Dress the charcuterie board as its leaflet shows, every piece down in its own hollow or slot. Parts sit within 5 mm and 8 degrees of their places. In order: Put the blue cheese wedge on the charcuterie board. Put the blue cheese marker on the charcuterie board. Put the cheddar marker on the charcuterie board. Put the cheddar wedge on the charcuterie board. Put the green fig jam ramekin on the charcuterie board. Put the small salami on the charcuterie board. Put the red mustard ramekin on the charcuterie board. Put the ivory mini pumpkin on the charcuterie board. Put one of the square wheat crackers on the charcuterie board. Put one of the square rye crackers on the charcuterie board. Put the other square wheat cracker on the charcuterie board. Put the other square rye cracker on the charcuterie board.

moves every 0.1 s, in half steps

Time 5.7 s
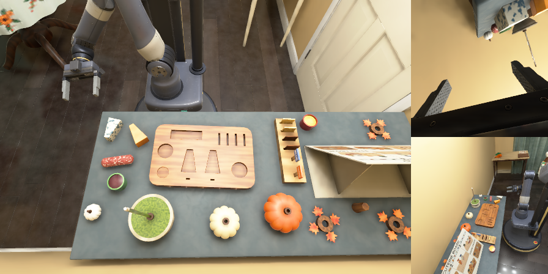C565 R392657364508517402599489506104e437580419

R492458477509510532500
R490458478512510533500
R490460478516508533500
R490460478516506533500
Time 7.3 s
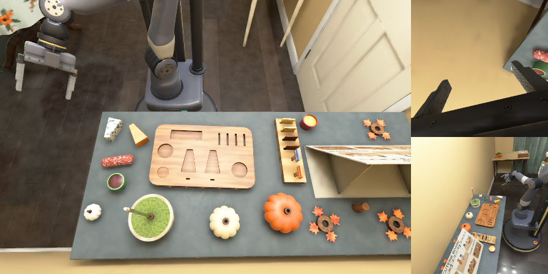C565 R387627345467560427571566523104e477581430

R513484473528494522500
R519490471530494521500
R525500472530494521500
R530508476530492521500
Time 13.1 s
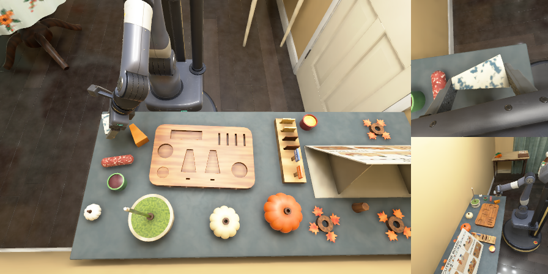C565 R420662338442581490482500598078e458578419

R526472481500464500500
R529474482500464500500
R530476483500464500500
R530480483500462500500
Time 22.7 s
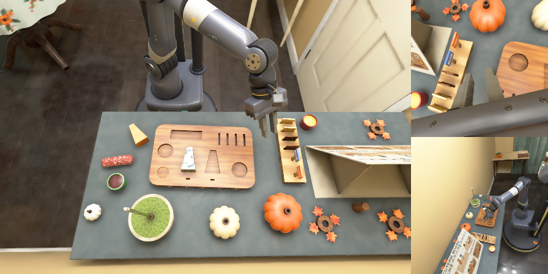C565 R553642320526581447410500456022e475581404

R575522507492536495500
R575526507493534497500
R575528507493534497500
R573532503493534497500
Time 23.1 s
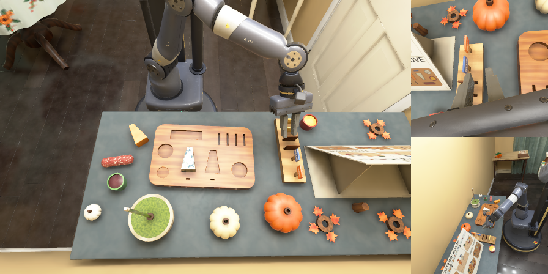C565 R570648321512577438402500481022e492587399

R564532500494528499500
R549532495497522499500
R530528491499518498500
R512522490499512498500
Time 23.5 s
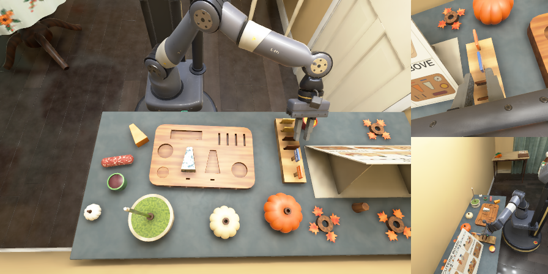C565 R581655320500576435400500500022e507596395

R503510493497506499500
hold
hold
hold
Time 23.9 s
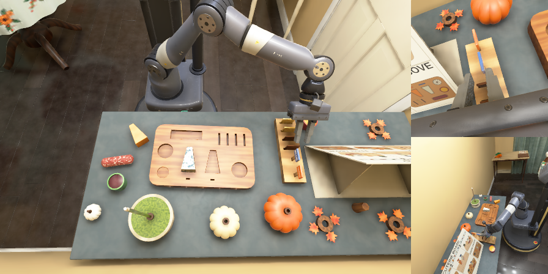C565 R582656319498575434400500503022e509597394

hold
R495504484
R493514467502500499500
R492528458
R491536460502502499495
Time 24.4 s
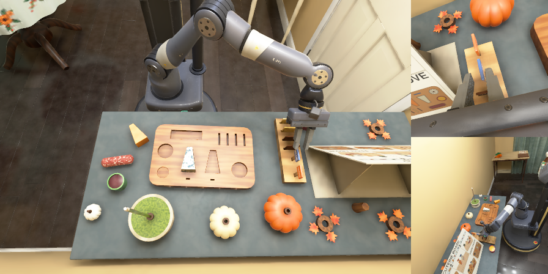C565 R581659313499576435400500503022e509599391

R493536471
R496528483500500500496
R497522492
R498514494
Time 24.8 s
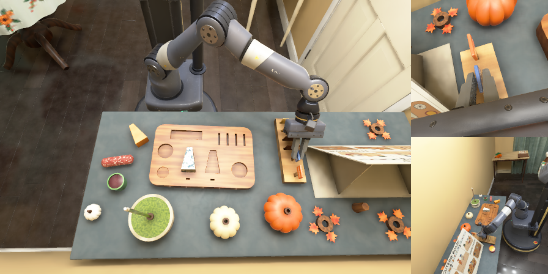C565 R580666309498576435400500503013e511602388

R498506497
hold
hold
R498498501500500500496
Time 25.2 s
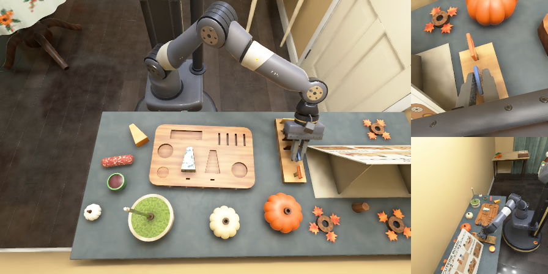C565 R580667308498576435400500503013e511602388

hold
R498500501500500500497
hold
hold
hold
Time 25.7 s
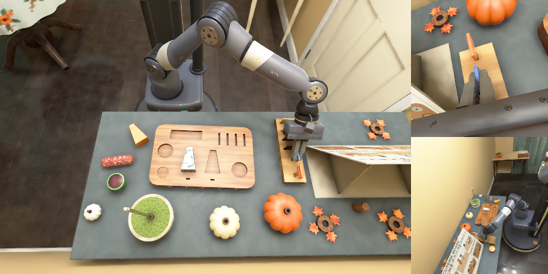C565 R580667308498576435400500503005e511602388

R498500501500500500497
hold
hold
R498488501500500500504
R498476501
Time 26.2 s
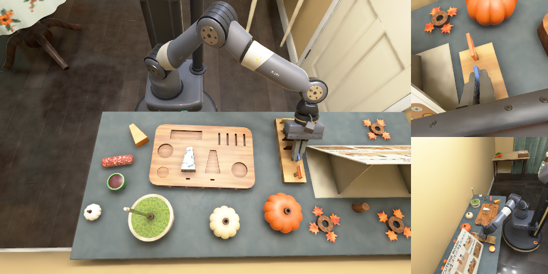C565 R580667308498576435400500503005e511602388

R498464501
R497456499499498498500
R489442498500488500500
R479426497500476500500
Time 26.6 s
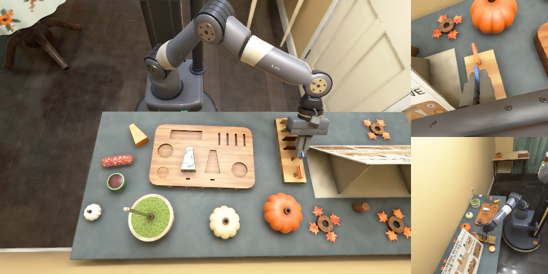C565 R579657308500576435400500500005e508599389

R462420493500468500500
R446422489500464500500
R434432485500464500500
R431444485500464500500
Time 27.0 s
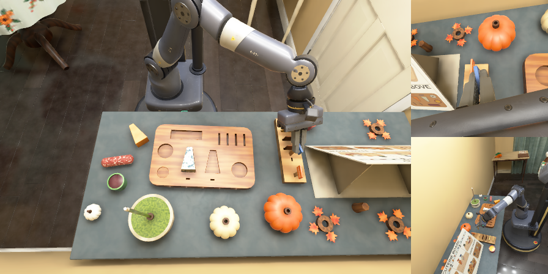C565 R569642306517576437403500474005e492589393

R427456482500462500500
R424466485500462500500
R421472484500464500500
R424478485500464500500
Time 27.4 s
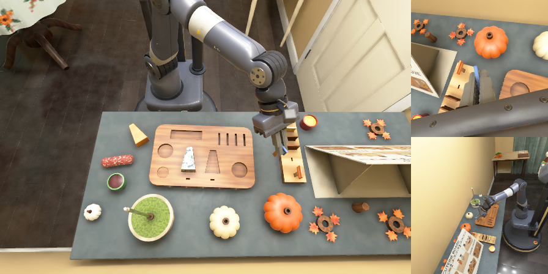C565 R553634303534576444414501449005e477583397

R424486485500464500500
R424492485498466501500
R422500486499466503500
R419504485501464502500
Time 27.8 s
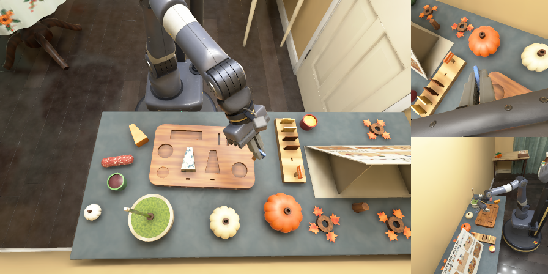C565 R537632299547576455430500428005e469581399

R416508487500464500500
R413514487500462500500
R410522489498462501500
R410528489499462503500
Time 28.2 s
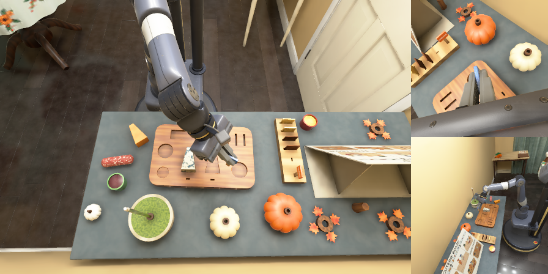C565 R519636297558576469453500412005e464581395

R408534490501462502500
R408544490500462500500
R415552493500464500500
R424554496500468500500
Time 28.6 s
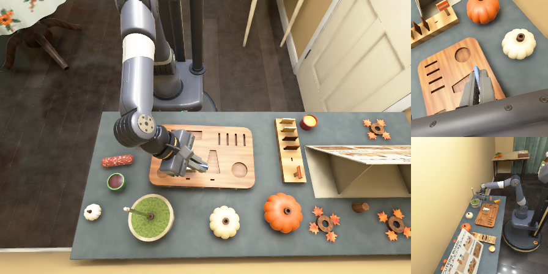C565 R500645295564576487479500402005e459584384

R445554499500474500500
R465550501498480501500
R483538504499488503500
R494526502501494502500
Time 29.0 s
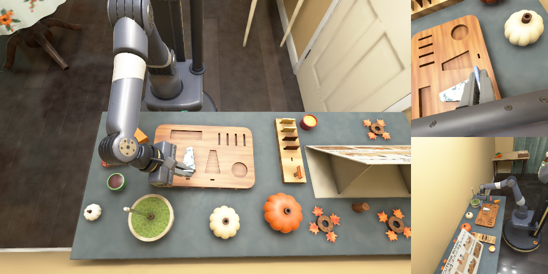C565 R491655294565576496495500400005e456588377

R498512501
hold
R499498503
hold
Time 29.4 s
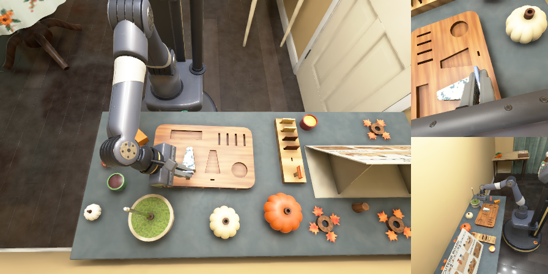C565 R491657295565576497495500400005e456588376

hold
hold
R500502500
R500508500
R500510500499500498500
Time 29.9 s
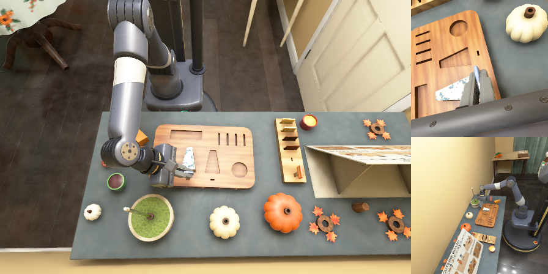C565 R491658294565576497495500400005e456588376

R500508500
R500508500
R499510503
R499510503
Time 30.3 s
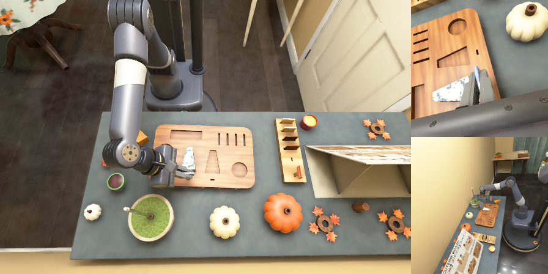C565 R491660294566575497495500400005e456589375

R498510501
R498514501
R498518501
R501522502
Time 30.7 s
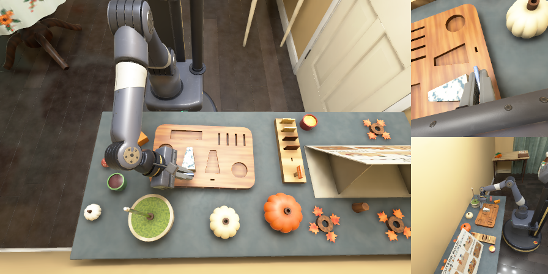C565 R491664294566575497495500400005e456589374

R501518502
R499510503
hold
hold
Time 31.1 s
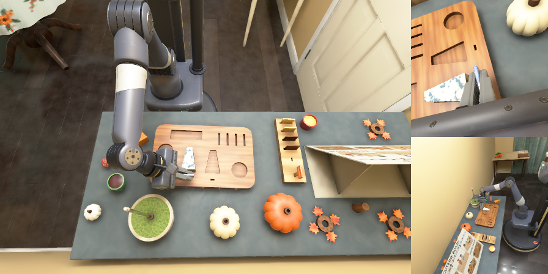C565 R491666294566575497495500400005e456590373

R500502500501500502513
hold
hold
R499498503
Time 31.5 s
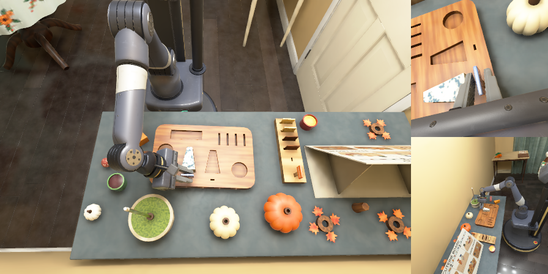C565 R491666294565576497495500400018e456590373

hold
hold
hold
R498478501
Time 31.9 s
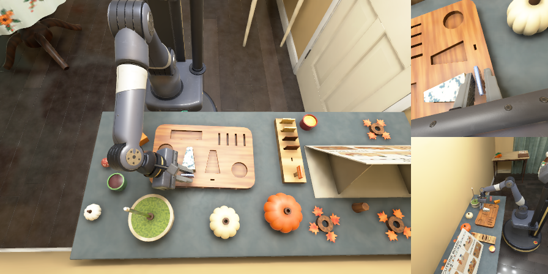C565 R491666294565576497495500400018e456590373

R501458502
R510440501500508500500
R524430501500520500500
R544428505499528503500
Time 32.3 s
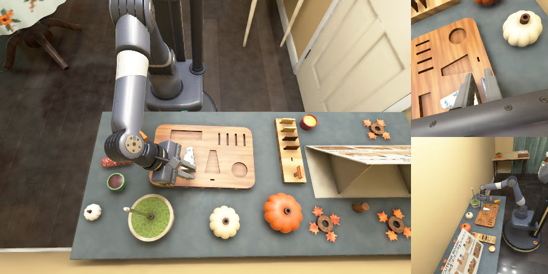C565 R495653294564576491486500401018e457587379

R560432509499534503504
R570442510500536504500
R573452510502536503500
R577462513502536503500
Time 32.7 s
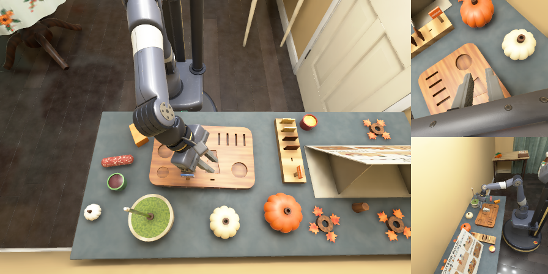C565 R510641296557578475460500408022e462582391

R575470514502536503500
R575478514502536503500
R575484514501536502500
R575490514500536500500
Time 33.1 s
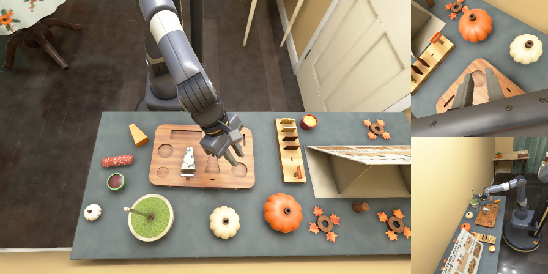C565 R527637299546580462437500422022e466581397

R575496514500536500500
R575500514500536500500
R572504513499536498500
R571508514498534497500
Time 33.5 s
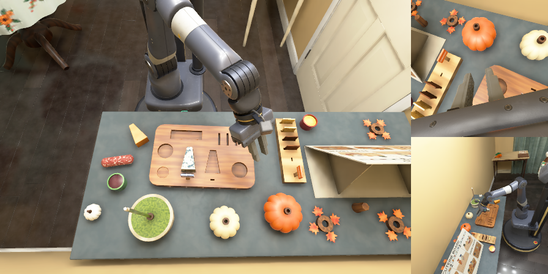C565 R543638301534580451419499442022e473582397

R572512513498534497500
R572514513497536495500
R573520515497536495500
R574524512496536498500
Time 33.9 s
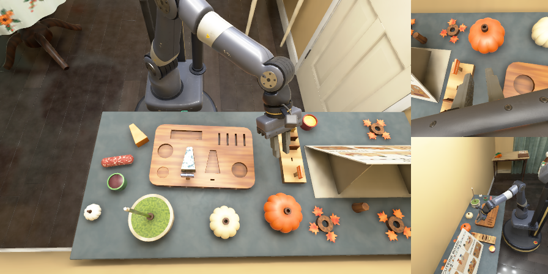C565 R559642304522578442406500465022e483585395

R573528510494536499500
R572534509494536499500
R568536506496534498500
R558540501496530498500
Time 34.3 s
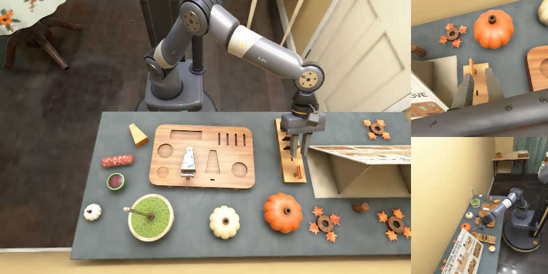C565 R575649305506576435400500491022e500593390

R544538495496524498500
R525532491499518498500
R510524489500512500500
R500510493
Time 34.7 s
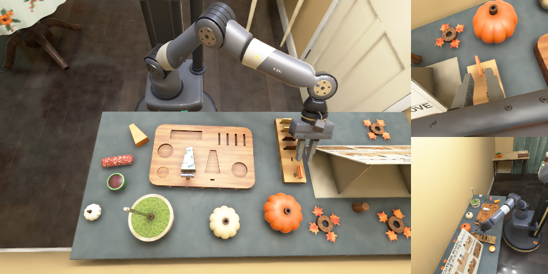C565 R580656303498575434400500503022e510602386

R499502498
hold
hold
R499508487
R499518472
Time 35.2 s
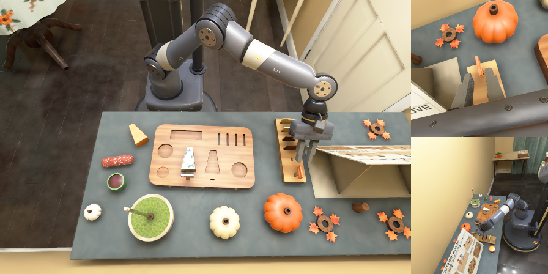C565 R580656302498575434400500503022e511602385

R499530465
R500534469500500500495
R498534478
R499526487499500498500
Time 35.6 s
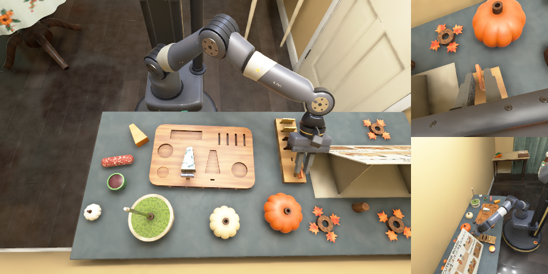C565 R580664295498576435400500503017e513607381

R498520494499500498496
R500514496
hold
R498500501
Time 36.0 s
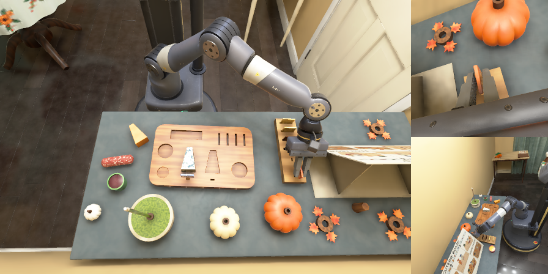C565 R580667294498575434400500503013e514608380

R498498501500500500496
hold
R498498501500500500497
hold
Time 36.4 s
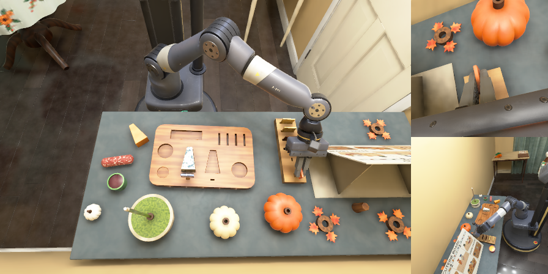C565 R580667294498575434400500503006e514608380

hold
hold
R498498501500500500497
hold
hold
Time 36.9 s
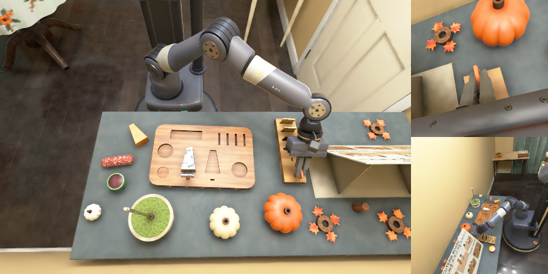C565 R580667294498575434400500503005e514608380

R498488501500500500504
R498476501
R498466501
R497460502500498500500
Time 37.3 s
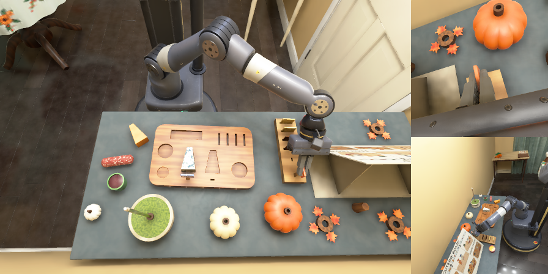C565 R580662294498575434400500503005e513607380

R491450501500488500500
R485442498499478498500
R470440498499470498500
R458442498500464500500
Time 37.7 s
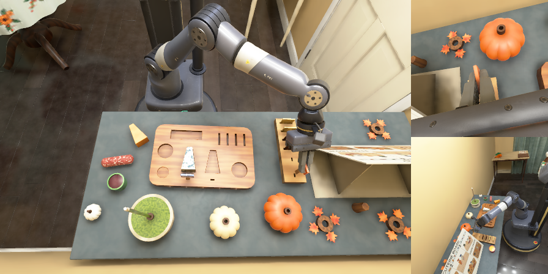C565 R576650294510575435401500485005e506600383

R451448498500462500500
R447458496500464500500
R446466494500464500500
R445470495500464500500
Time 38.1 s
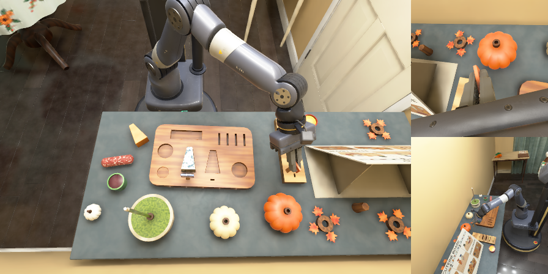C565 R565642293528575440409500458005e491590386

R443476496500464500500
R441480497500462500500
R440486495501462502500
R438488497501464502500
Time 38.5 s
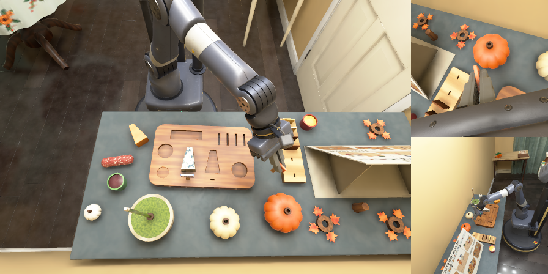C565 R552639292543575450424500435005e480586389

R437492498500462500500
R435496499500462500500
R435502499500464500500
R432506501500464500500
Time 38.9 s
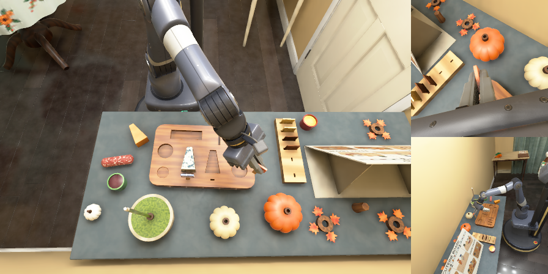C565 R539639292555575464445501417005e473584388

R429512500500462500500
R427516501498462501500
R426524502498462501500
R426528507500464500500
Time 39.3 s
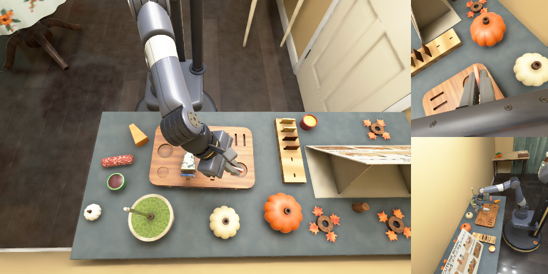C565 R523643292563575480470500405005e467585384

R433538507501466502500
R443544508501468502500
R459546507500472500500
R475544506500480500500
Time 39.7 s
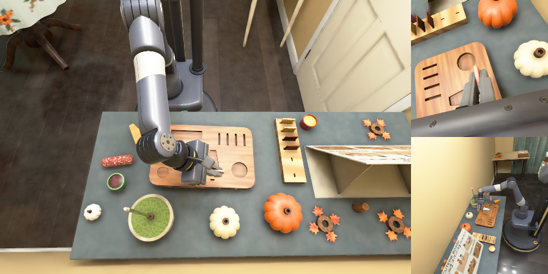C565 R513652293566575495492500400005e464588377

R489536505500490500500
R495524503500496500500
R499512503
hold
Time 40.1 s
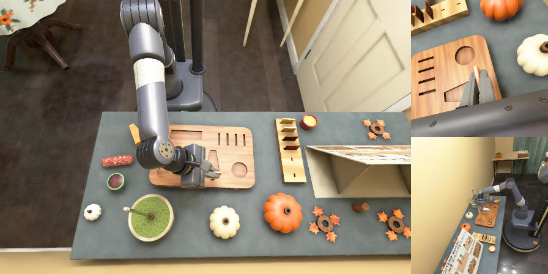C565 R512657294566575497495501400005e463589375

hold
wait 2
R497500499
R494504499499500498500
R494508499
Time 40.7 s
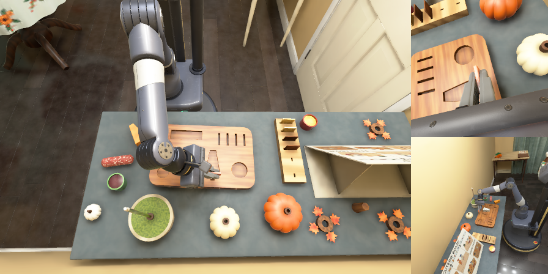C565 R511658293567574497495500400005e463589374

R497508499499500498500
R498508501
R498510501
R498510501
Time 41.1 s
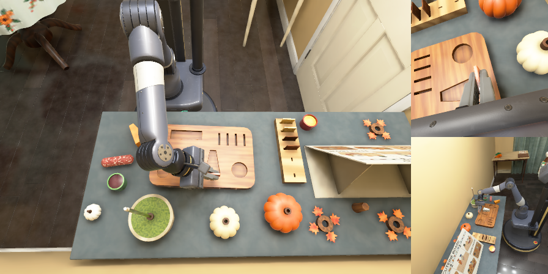C565 R511660293567574497495500400005e463590374

R498510501
R498512501
R499518503
R499520503
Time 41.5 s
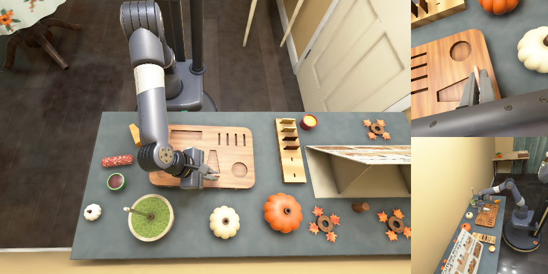C565 R511664293567574497495500400005e463590373

R498520501
R498512501
hold
hold
R500500500500500500513
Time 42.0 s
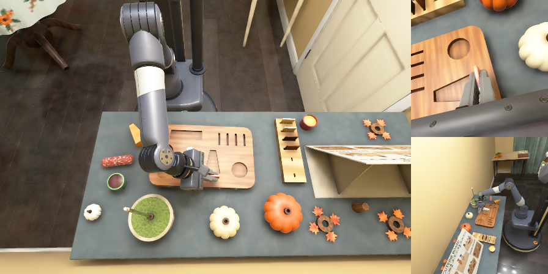C565 R511666293567574497495500400005e463591372

hold
hold
R499496503
hold
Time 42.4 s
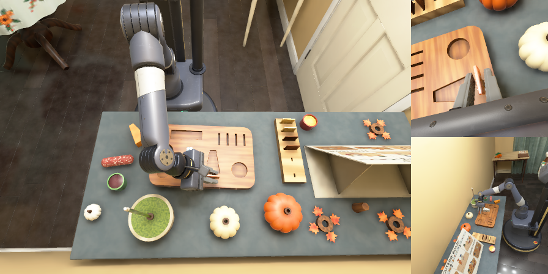C565 R511666293567574497495500400018e463591372

hold
hold
hold
R498480501
R497458502
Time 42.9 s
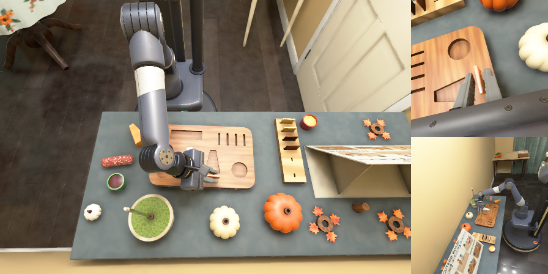C565 R511664293567574497495500400018e463590372

R489448509500504500500
R476450518500510500500
R452460536499516503500
R429472552500518504540
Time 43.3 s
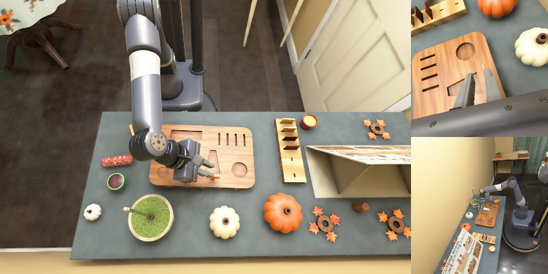C565 R506655297566575492488500401018e461586381

R417482563500520504540
R413492565502522506536
R410496567502524506500
R409498565503524505500
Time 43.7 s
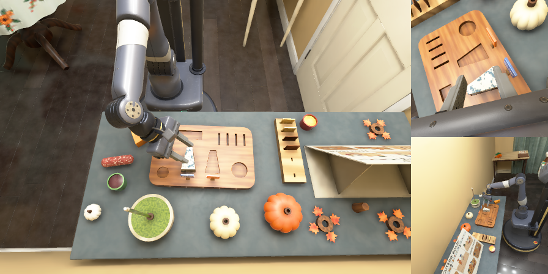C565 R488652311561577482472500404050e457580400

R408502564503526505500
R408506561503528505500
R407506562502530503500
R406508560502532503500
